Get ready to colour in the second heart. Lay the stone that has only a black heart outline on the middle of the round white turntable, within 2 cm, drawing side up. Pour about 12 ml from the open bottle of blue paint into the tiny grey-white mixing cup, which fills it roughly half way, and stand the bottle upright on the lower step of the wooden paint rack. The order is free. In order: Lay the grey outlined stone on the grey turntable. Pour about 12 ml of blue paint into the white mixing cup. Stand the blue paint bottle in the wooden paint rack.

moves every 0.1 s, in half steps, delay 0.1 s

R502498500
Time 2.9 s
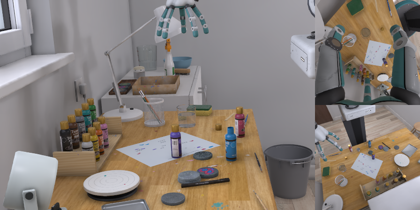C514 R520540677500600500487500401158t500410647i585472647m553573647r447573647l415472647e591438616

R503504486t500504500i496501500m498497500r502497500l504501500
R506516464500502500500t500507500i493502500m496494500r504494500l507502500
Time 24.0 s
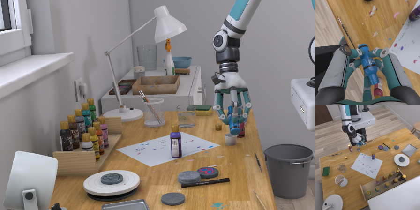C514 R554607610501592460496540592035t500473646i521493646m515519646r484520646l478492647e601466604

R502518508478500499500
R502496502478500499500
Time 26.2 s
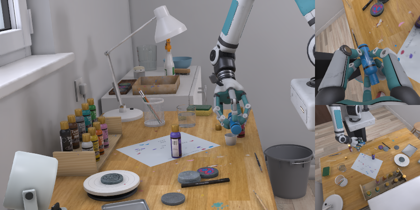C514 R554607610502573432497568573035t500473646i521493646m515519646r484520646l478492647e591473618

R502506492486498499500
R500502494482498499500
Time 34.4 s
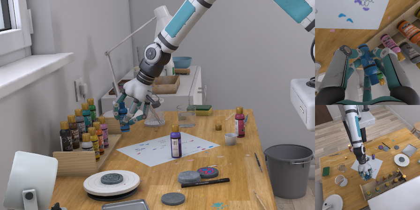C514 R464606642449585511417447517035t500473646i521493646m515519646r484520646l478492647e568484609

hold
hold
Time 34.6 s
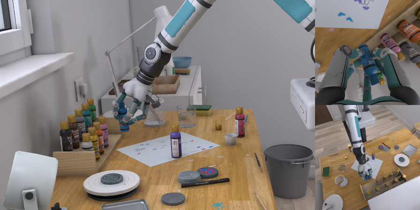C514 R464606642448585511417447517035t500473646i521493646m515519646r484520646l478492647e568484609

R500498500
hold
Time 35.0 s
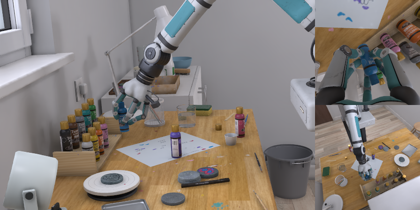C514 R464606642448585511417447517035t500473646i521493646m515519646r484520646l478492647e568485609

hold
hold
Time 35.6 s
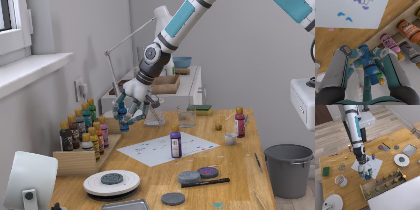C514 R463607642448585511417447518035t500473646i521493646m515519646r484520646l478492647e567485610

R461518514500508502500
R465516512500508502500
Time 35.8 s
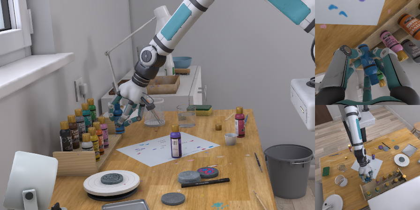C514 R458609644448585513418447520035t500473646i521493646m515519646r484520646l478492647e563489610

R474514509
R484516507500502502500
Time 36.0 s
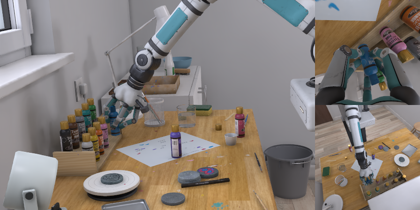C514 R455611645448584514419446522035t500473646i521493646m515519646r484520646l478492647e561492611

R494516504
R496512502t500503499i495502498m496496498r504496498l506502498
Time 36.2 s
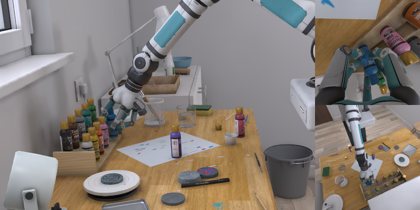C514 R453613645448584514419446522035t500473646i521493646m515519646r484520646l478492647e559493611

R500506500t500501499i498501499m499499499r501499499l502501499
Rt500499500i501500500m500501500r500501500l499500500
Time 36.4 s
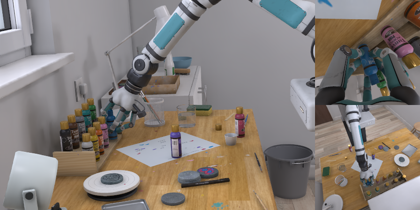C514 R453614645448584514419446522035t500473646i521493646m515519646r484520646l478492647e559494611

R502498500m500501500
Rt500499500i501500500m500501500r500501500
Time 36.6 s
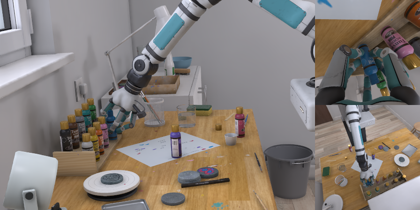C514 R453614645448584514419446522037t500472646i522493647m516520646r484521646l477492647e559494611

Rt500498500m500501500r499501500l499500500
Rt500497500i503499500m502502500r498502500l497499500
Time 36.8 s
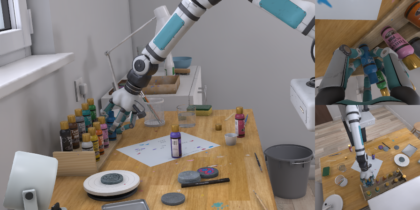C514 R453614645448584514419446522038t500472646i522493647m516521647r484521646l476492647e559494611

Rt500493501i508497500m505507500r496505500l492498500
Ri510497500r496506500l491497500
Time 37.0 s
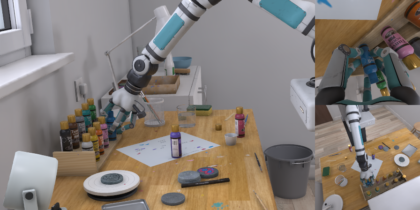C514 R453614645448584514419446522044t500468646i525492646m518523647r482523646l474491647e559494611

Rm503505500
Rt500499500i505499500m501503500l496499500
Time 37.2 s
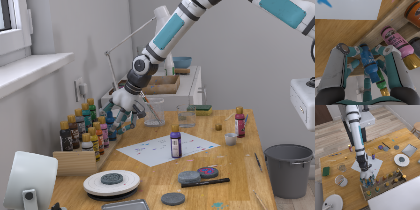C514 R453614645448584514419446522052t500465647i531490646m520527647r480527646l468489647e559494611

hold
Rr500501500
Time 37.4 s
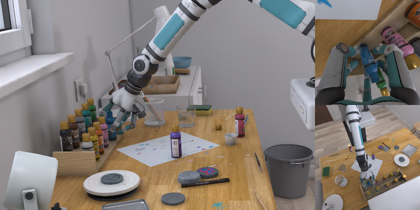C514 R453614645448584514419446522054t500465646i533490646m520528647r479528646l467489647e559494611

hold
hold
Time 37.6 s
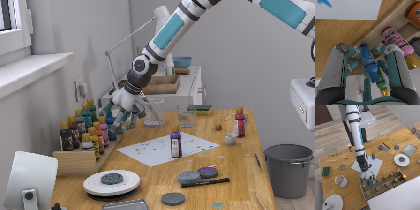C514 R453614645448584514419446522054t500465646i533489646m520528647r479528646l467489647e559494611

R502476500
R502452500
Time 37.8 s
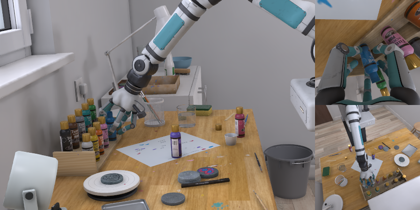C514 R453612645448584514419446522054t500465646i533489646m520528647r479528646l467489647e559493611

R504428500
R510416500
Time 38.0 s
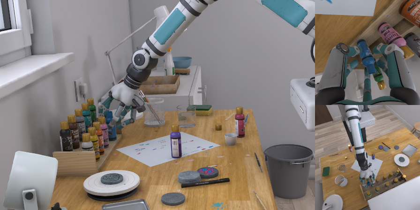C514 R453605645447584514419446522054t500465646i533489646m520528647r479528646l467489647e562490610

R526420495
R542434490
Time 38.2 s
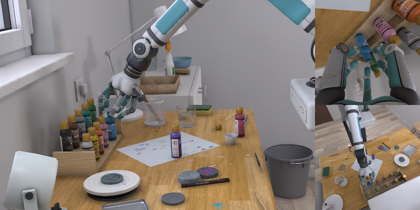C514 R456596645447584514419446522054t500465646i533489646m520528647r479528646l467489647e567484608

R549448488
R547458488
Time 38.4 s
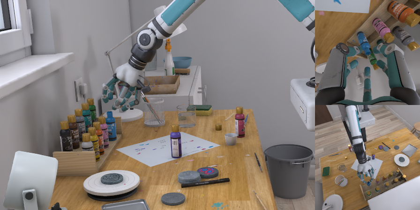C514 R461590643447584514419446522054t500465646i533489646m520528647r479528646l467489647e573479607

R542466490
R536472492
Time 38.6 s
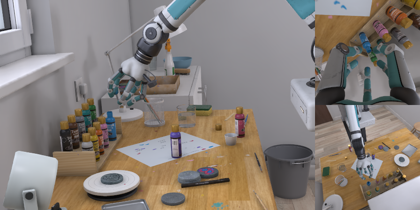C514 R466586642447584514419445522054t500465646i533489646m520528647r479528646l467489647e578476605

R528478493
R522482495
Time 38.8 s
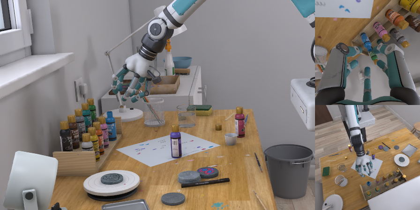C514 R469584641447584514419445522054t500465646i533489646m520528647r479528646l467489647e581474604

R514488497
hold
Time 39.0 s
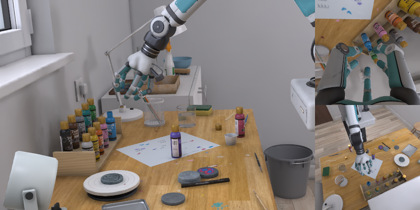C514 R470583641447584514419446522054t500465646i533489646m520528647r479528646l467489647e583473604

hold
hold
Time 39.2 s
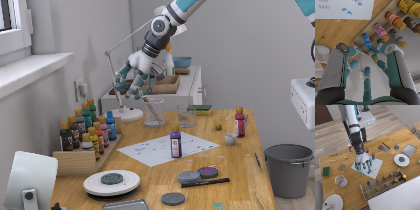C514 R470583641448584514419446522054t500465646i533489646m520528647r479528646l467489647e583473604

hold
hold
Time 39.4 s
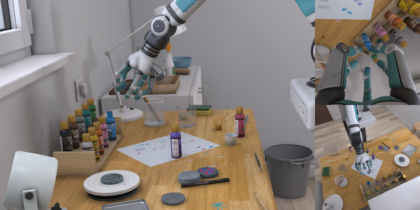C514 R470583641448584514419446522054t500465646i533489646m520528647r479528646l467489647e583473604

hold
hold
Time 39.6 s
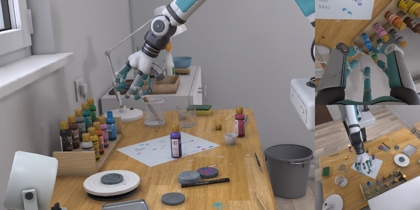C514 R470583641448584514419446522054t500465646i533489646m520528647r479528646l467489647e583473604

hold
hold
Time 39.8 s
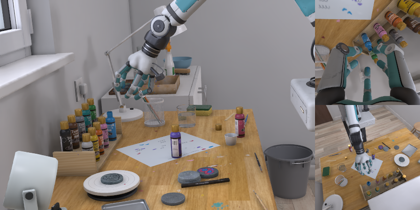C514 R470583641448584514419446522054t500465646i533489646m520528647r479528646l467489647e583473604

hold
hold
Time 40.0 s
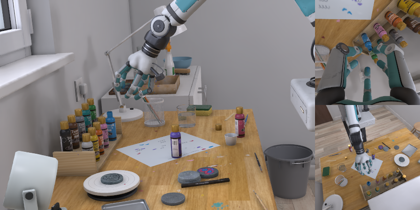C514 R470583641448584514419446522054t500465646i533489646m520528647r479528646l467489647e583473604

hold
hold
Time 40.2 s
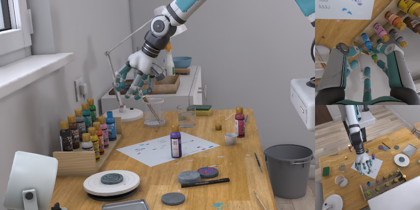C514 R470583641448584514419446522054t500465646i533489646m520528647r479528646l467489647e583473604

hold
hold
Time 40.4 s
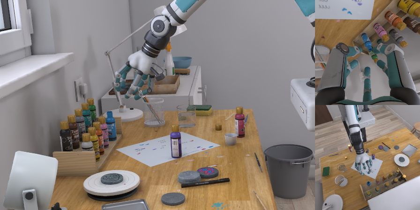C514 R470583641448584514419446522054t500465646i533489646m520528647r479528646l467489647e583473604

done
